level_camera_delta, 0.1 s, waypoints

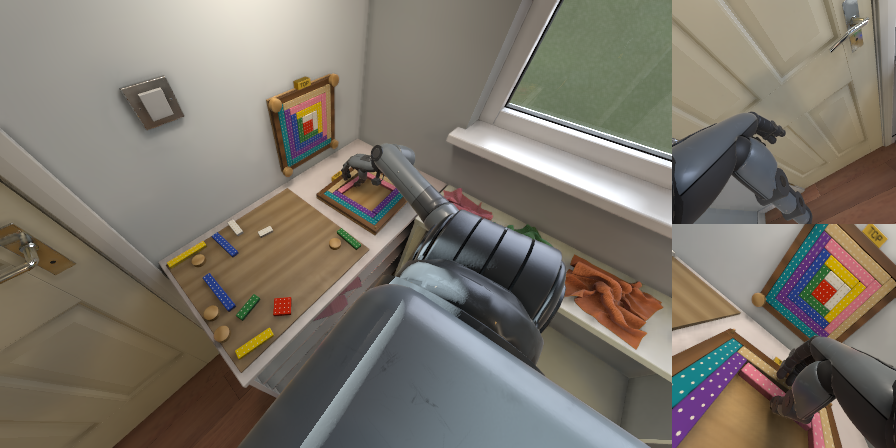R 58 603 696, -21 96 18, -73 -28 62, 25, tips 16 26 124, 25 68 124, 6 68 124, -13 40 66. L -644 404 -155, 0 100 0, 77 0 -64, 96, tips 17 13 122, 29 -106 123, 6 -107 125, -18 -107 121. Base. Head -50 51. Camera 640, 0 78 63, 100 0 0

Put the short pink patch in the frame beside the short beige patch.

R492500507500500500501t500500500i500500500m500499500r500500500 L500500500 B500500500 E500500
